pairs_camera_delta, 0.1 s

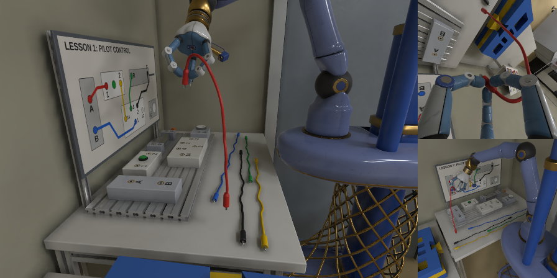R -53 -136 526, -15 92 -36, 4 -35 -93, 11, tips 0 -13 131, 12 6 132, -12 6 132. Base. Camera 378, -1 -95 -32

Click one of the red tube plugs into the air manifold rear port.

position x=+0 y=+0 z=+0 grip=-11 thumb thumb_x=+0 thumb_y=+0 thumb_z=+0 index index_x=-14 index_y=-1 index_z=-9 middle middle_x=+14 middle_y=-3 middle_z=-10 | base forward=+0 left=+0 turn_left=+0.0
